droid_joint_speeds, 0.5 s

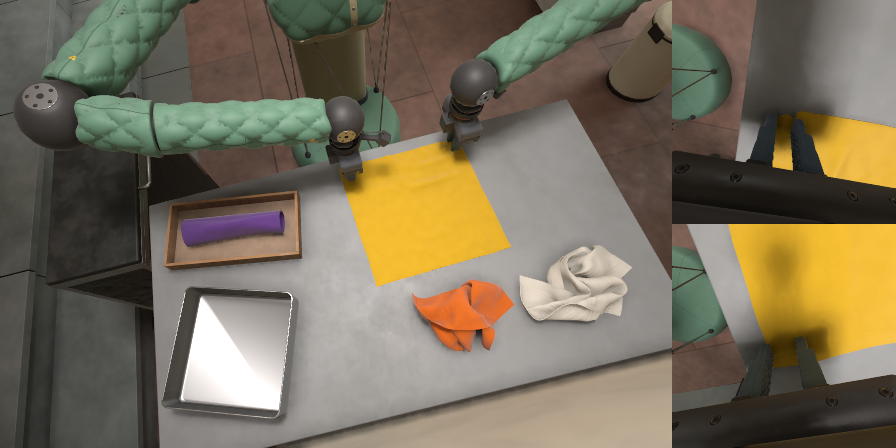R joints 96 37 -108 126 85 -75 -3, 579 -62 14, 0 0 -100, 100 3 0, 27. L joints 98 55 -111 131 -97 76 -12, 571 208 14, 1 1 -100, 100 3 1, 18. Torso joints 569. Base. Camera 1028 -109 830, -36 -2 -93, 21 97 -10

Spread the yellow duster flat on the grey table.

[0.00, -0.01, 0.00, -0.03, 0.01, 0.00, -0.03, 0.92, -0.01, -0.01, 0.01, -0.04, 0.02, 0.00, -0.04, 0.94, 0.000, 0.000, 0.000, 0.000]
